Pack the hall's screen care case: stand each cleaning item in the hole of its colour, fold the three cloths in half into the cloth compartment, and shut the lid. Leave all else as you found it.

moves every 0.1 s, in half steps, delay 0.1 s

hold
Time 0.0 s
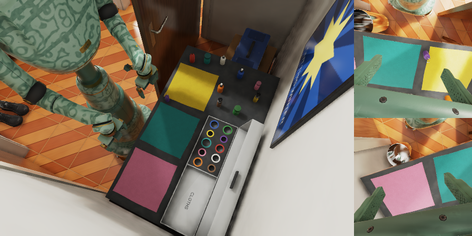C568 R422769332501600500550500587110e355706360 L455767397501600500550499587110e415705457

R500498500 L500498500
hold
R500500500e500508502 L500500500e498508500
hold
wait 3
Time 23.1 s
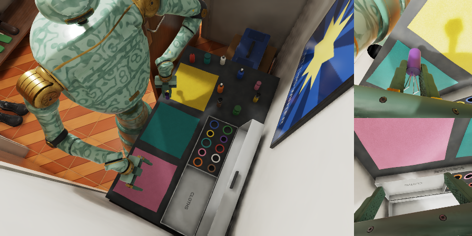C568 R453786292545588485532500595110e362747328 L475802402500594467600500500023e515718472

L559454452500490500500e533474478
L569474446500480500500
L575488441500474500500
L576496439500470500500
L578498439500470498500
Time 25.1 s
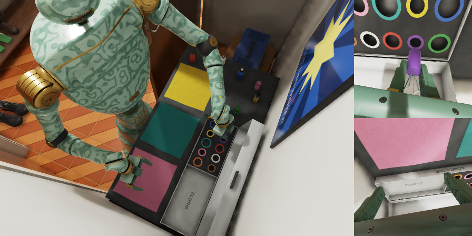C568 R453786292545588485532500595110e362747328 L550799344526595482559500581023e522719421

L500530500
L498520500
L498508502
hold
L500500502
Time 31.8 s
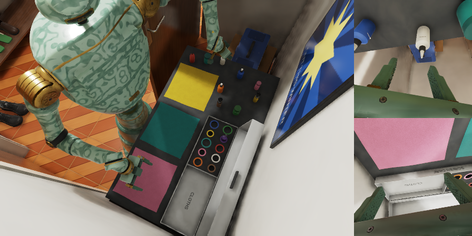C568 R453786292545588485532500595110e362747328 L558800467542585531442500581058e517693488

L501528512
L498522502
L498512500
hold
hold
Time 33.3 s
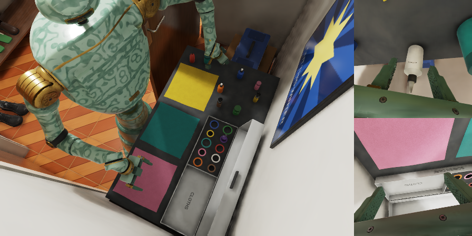C568 R453786292545588485532500595110e362747328 L556815469542586530441500581058e515705484

hold
hold
L500498500500500498496
hold
L500500500500500500496
hold
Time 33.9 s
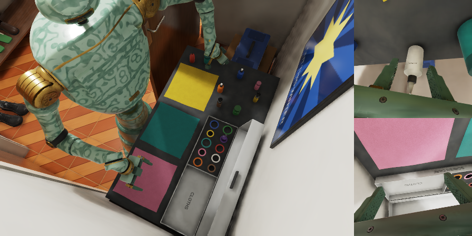C568 R453786292545588485532500595110e362747328 L556815469543585530441501581054e515706484

L500500500500500500496
hold
L498498500500500500496
hold
L500500500500500500496
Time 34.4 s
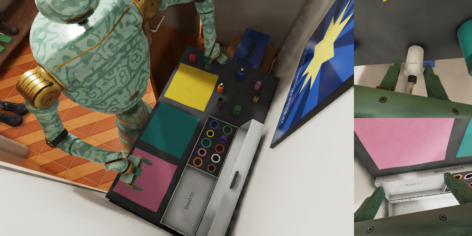C568 R453786292545588485532500595110e362747328 L556815469542585530441500581042e515706484

L500500500
L500498500500500500496
hold
L500500500500500500496
hold
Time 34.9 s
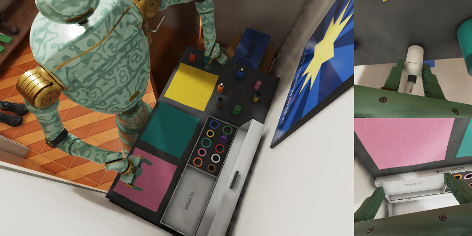C568 R453786292545588485532500595110e362747328 L556815469542585530441500581034e515705484

L500500500500500500496
hold
L500500500500500500496
hold
L500500500500500500505
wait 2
L500486500
L500470500
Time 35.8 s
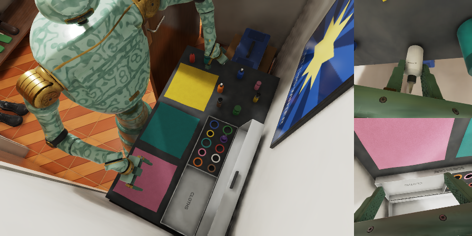C568 R453786292545588485532500595110e362747328 L556815469542585530441500581028e515706484

L500452496
L497438488
L496426474
L495422456500502500500
L494434438500506500500
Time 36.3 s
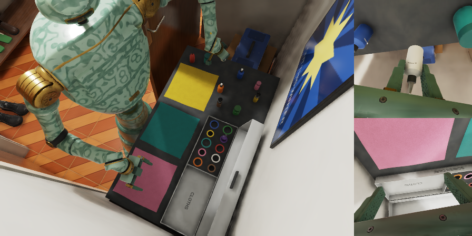C568 R453786292545588485532500595110e362747328 L556799465542585530441501581028e516695488

L491452424502512500500
L492474410500520500500e513516479
L490494400500528500500e514532469
L490500396500530500500
L490500396500530500500
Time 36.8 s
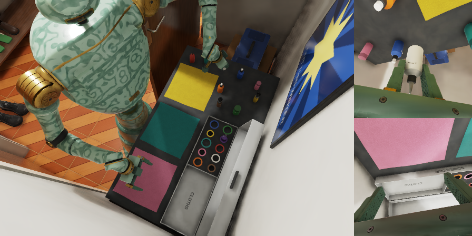C568 R453786292545588485532500595110e362747328 L553790441547585522457500590028e519696485

L490500396500532500500
L488500397500532500500
L490498396498530500500
L488500397498530500500
L488500397500532500500e511532443
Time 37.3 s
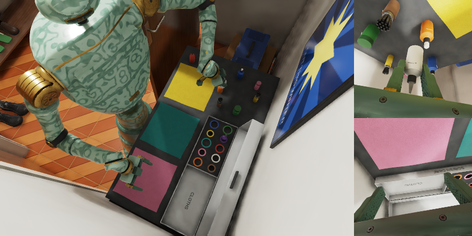C568 R453786292545588485532500595110e362747328 L550790412551585508485500599028e521708473

L488498397500532500500e510528441
L488498397498530500500e508526441
L486500399498530500500e504524440
L486498399498530500500e504520438
L486498397498530500500
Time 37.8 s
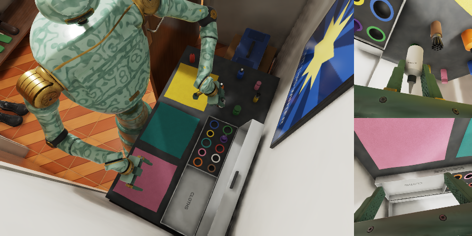C568 R453786292545588484532500595110e362747328 L547790384551585492515500599028e523716457

R500500500 L486498397500532500500
L486498399500532500500
L486498397498530500500
L486498397498530500500e498502428
L484498399498530500500e497496426
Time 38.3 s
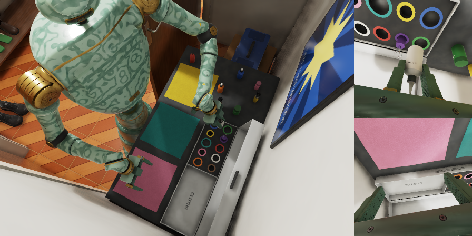C568 R453786292545588485532500595110e362747328 L543790355547585478543500590028e523720437

L486498399498530500500e493494426
L486498399498532500500
L484500403500530500500
L485506413500528500500
L489516427498524500500
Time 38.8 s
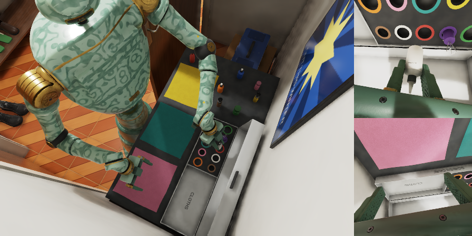C568 R453786292545588484532500595110e362747328 L539791327539585466567499574028e520719416

L493534456498514500500
L497546482
L498548498
L500544504
L500534504
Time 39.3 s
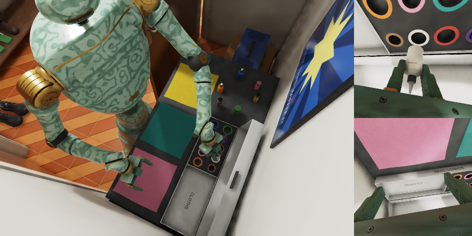C568 R453786292545588485532500595110e362747328 L538802318536585462573500568028e511722403

L500520502
hold
L498502502
hold
hold
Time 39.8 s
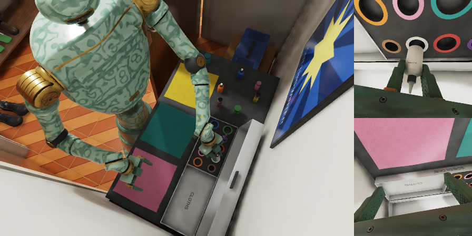C568 R453786292545588485532500595110e362747328 L538805318536585462573500568028e509723402

L500502502
L500506504
L498508504
L498508502
L500508500
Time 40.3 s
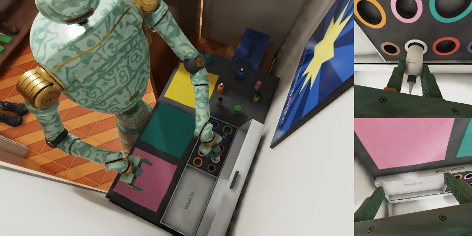C568 R453786292545588485532500595110e362747328 L538807319535585462573500568028e509723402

L500506500
L500506500
L500508500
L500510500
L500512502
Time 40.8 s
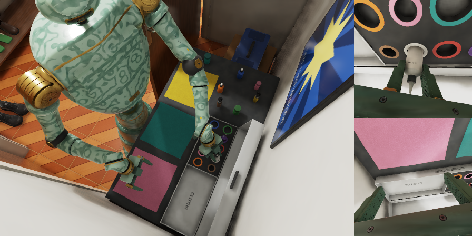C568 R453786292545588485532500595110e362747328 L538809319535585462573500568028e507724400

L500512502
L500512502
L498510500
L498508500
L500508500
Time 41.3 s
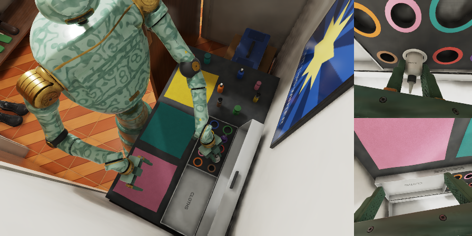C568 R453786292545588485532500595110e362747328 L538812319536585462573500568028e504725398

L500506500
hold
hold
L500500500500500500535
hold
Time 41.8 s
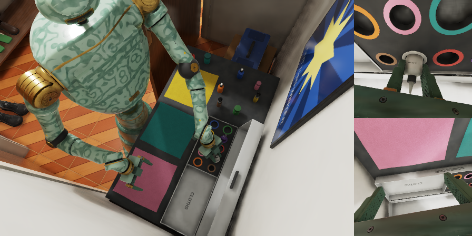C568 R453786292545588485532500595110e362747328 L538813319536585462573500568030e503725397

hold
hold
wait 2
L500488502
L500474502e529490518
L500458500
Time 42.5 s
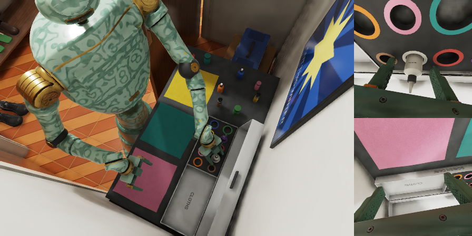C568 R453786292545588485532500595110e362747328 L538813319536585462573500568063e504725398

L498446504
L499438520
L499436542
L500450570500498502500
L500470590500492504500e544488589
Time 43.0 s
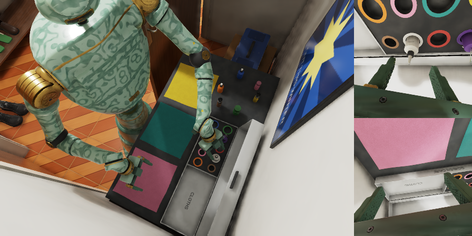C568 R453786292545588485532500595110e362747328 L538798323536585462573500568063e516721411

L498486600502484506500
L498496604502478506500
L498502604502476506500
L499504606502474508500
L499502606502474508500
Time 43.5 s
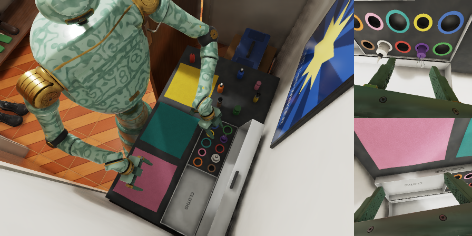C568 R453786292545588485532500595110e362747328 L537793353538587469560503580063e524719440

L497502606504474508500e505482576
L499502606504474508500e503476574
L499502606502474508500e499476574
L497504608502474508500e495472574
L497502608502476508500
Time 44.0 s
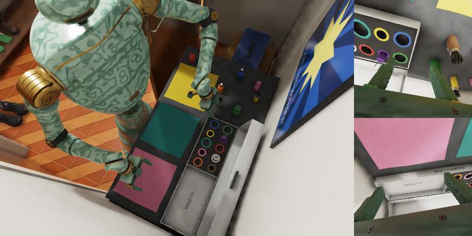C568 R453786292545588485532500595110e362747328 L537794383537591480538504592063e524713461

L499500606502476506500
L498502604504474506500
L496502604504474508500
L496500604502476508500
L498500604502476508500
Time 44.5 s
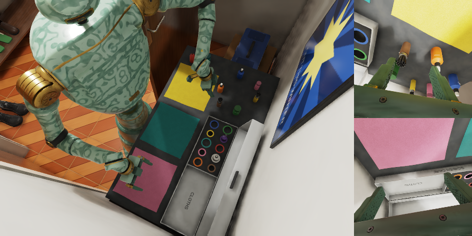C568 R453786292545588485532500595110e362747328 L536794412535593491515504599063e520702479

L497500606502474508500
L496500604502474506500
L496500602502476506500
L496500604502476508500
L497500606502474508500
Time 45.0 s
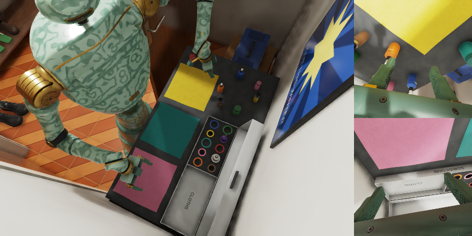C568 R453786292545588485532500595110e362747328 L535794438530595499493503600063e517690489

L496502600502476508500
L496506596502478506500
L497518582502486504500
L498528566
L499534544
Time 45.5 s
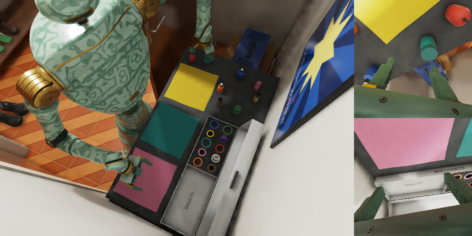C568 R453786292545588485532500595110e362747328 L534796465524597506473500596063e514679495

L498534528
L499528512
L498520504
L498510500
hold
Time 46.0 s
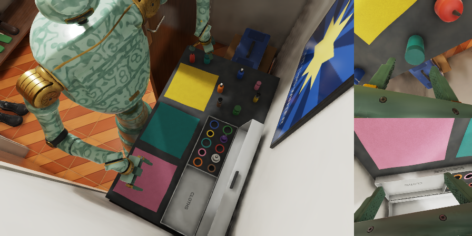C568 R453786292545588485532500595110e362747328 L534805472524597507473500596063e514684494

L500500500
hold
L500502500
L498510498
L494518496
L494524496
